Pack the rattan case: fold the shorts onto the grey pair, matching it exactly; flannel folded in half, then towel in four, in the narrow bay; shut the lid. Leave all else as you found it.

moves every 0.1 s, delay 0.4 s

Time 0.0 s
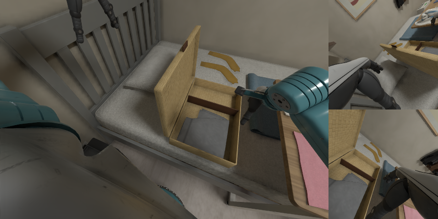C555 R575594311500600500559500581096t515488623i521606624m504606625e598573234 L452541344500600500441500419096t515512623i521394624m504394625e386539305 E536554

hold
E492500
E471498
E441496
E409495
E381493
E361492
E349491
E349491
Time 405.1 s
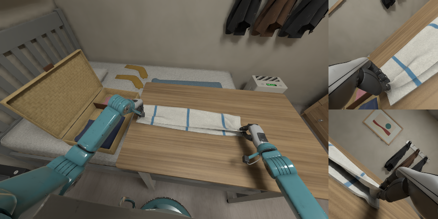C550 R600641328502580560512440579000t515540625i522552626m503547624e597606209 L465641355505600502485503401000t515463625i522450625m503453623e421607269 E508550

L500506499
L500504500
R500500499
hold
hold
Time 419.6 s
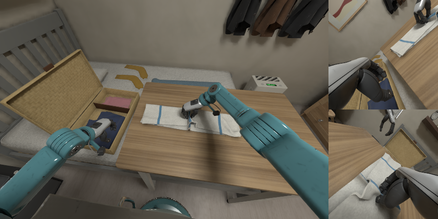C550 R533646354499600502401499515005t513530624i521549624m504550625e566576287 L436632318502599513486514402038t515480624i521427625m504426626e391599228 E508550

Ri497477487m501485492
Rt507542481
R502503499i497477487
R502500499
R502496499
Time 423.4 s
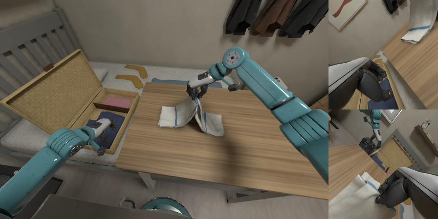C550 R534602350502600508402500518004t512529625i521547624m503549626e588568283 L436632318502599513486514402038t515480624i521427625m504426626e391599228 E508550

R504472495501504500500
R506473494501504500500
R507473493501503500500
R508474491501503500500
R510476491502504500500
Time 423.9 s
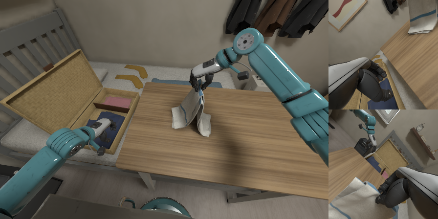C550 R534588348501599510402499522004t512529625i521547624m503549626e591564284 L436632318502599513486514402038t515480624i521427625m504426626e391599228 E508550

R513479489502505500500
R516484487501507500500e519494489
R519489485501508500500e522496485
R522494485500509500500
R524498485500509499500i497477487
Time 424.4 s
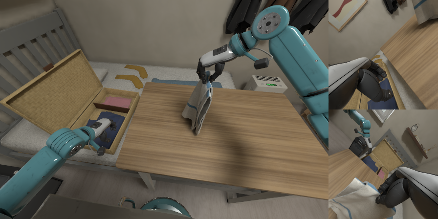C550 R539574344502599513404498528004t512529625i521547624m503549626e596559282 L436632318502599513486514402038t515480624i521427625m504426626e391599228 E508550

R524499485500508499500
R524498486500508499500
R524498486499507499500
R524498486499507499500
R525499487500507500500
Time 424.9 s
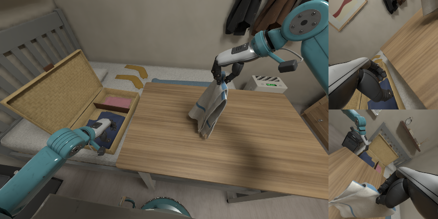C550 R550570337505599514409498542004t511529625i521546624m503549626e607558275 L436632318502599513486514402038t515480624i521427625m504426626e391599228 E508550

R525499487500506500500t509544480
R525499487500506499500
R524499487499506499500
R525499487500506499500
R526499487500505499500
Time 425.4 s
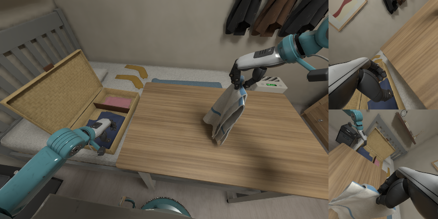C550 R563570330507599514416499554004t510529625i521545624m503549626e617558265 L436632318502599513486514402038t515480624i521427625m504426626e391599228 E508550

R526499487500505499500
R525500488499505500500
R525500488500505500500
R525500488500505499500
R526499488500505499500
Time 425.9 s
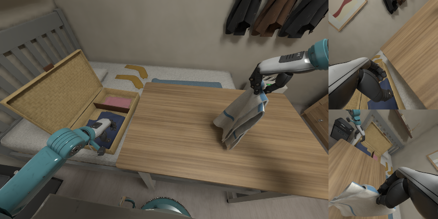C550 R576569323510599513421500562003t510529625i521545624m503549626e624557253 L436632318502599513486514402038t515480624i521427625m504426626e391599228 E508550

R525499488499505499500
R525499488500505499500
R525500488500505499500
R526500488500505500500
R527500488500504500500
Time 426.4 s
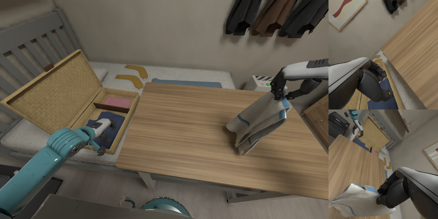C550 R589569317511599512427500569003t509529625i521545624m503549626e630554241 L436632318502599513486514402038t515480624i521427625m504426626e391599228 E508550

R526499489500504499500
R523499490500504499500
R520500491500504500500
R515500494
R510500496
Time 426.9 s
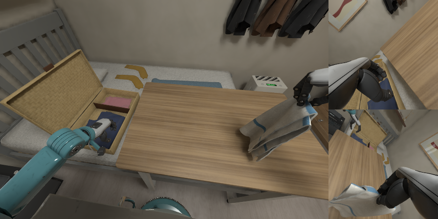C550 R603569310513599511433500574003t509529625i521545624m503549626e633548227 L436632318502599513486514402038t515480624i521427625m504426626e391599228 E508550

R505500498499501499500
hold
hold
hold
hold
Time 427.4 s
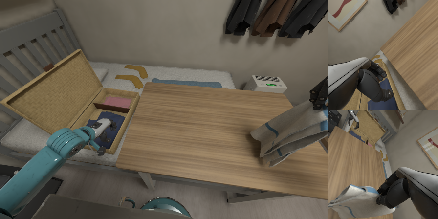C550 R611569307514598510436501577003t509529625i521545624m503549626e634542218 L436632318502599513486514402038t515480624i521427625m504426626e391599228 E508550

hold
hold
hold
hold
hold
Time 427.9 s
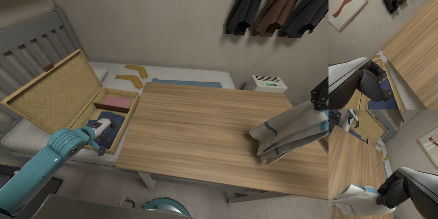C550 R611569307515598510437502578003t509529625i521544624m503549626e634542218 L436632318502599513486514402038t515480624i521427625m504426626e391599228 E508550

hold
hold
hold
hold
hold
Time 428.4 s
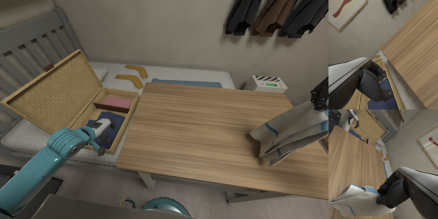C550 R611569307515598510437502578003t509529625i521544624m503549626e634542218 L436632318502599513486514402038t515480624i521427625m504426626e391599228 E508550

B500504501
B501512505
B501524510
R498499501500500500500 B502536515
B502546519
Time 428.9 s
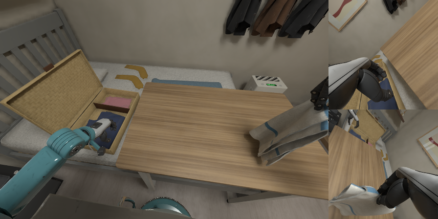C550 R611569307515598510437502578003t509529625i521545624m503549626e634542218 L436632318502599513486514402038t515480624i521427625m504426626e391599228 E508550

R498499500 B502553523
B502559526
B502563527
B502565527
B502564527
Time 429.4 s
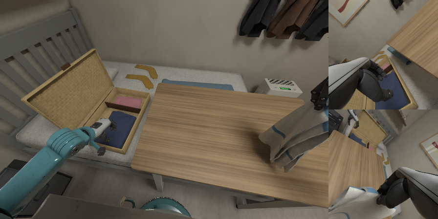C550 R611569307514599510437501578003t509529625i521545624m503549626e637542217 L436632318502599513486514402038t515480624i521427625m504426626e394599229 E508550

B502560526
B502555524
B502548520
B502539516
B501528512
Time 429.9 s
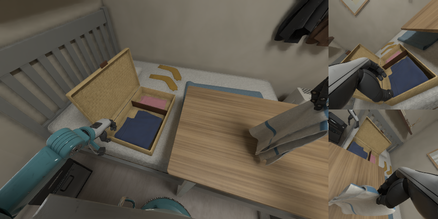C550 R611569307514598510437501578003t509529625i521545624m503549626e638542216 L436632318502599513486514402038t515480624i521427625m504426626e395599229 E508550

B501516508
B501506504
B505504509
B511509521
B518516535
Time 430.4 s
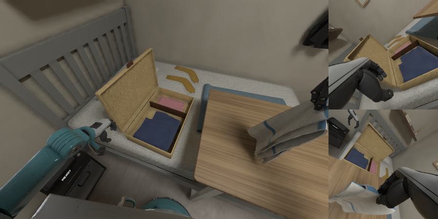C551 R611569307515598510437502578003t510529625i521545624m503549626e636542218 L436632318502599513486514402038t515480624i521427625m504426626e392599228 E508550

B524523547
B529528558
B533532566
B535534571
B537536573
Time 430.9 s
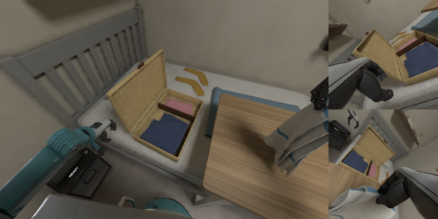C550 R611569307514598510437501578003t510529625i521545624m503549626e635542214 L436632318502599514486514402038t515480624i521427625m504426626e392599229 E508550

B537536574
B535535572
B533532568
B530528561
B525524551
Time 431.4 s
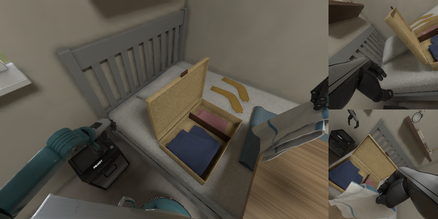C550 R611569307514599510437501578003t511529625i521546624m503549626e636542212 L436632318502599513486514402038t515480624i521427625m504426626e393599229 E508550

B520519540
B514512527
B507506514
hold
hold
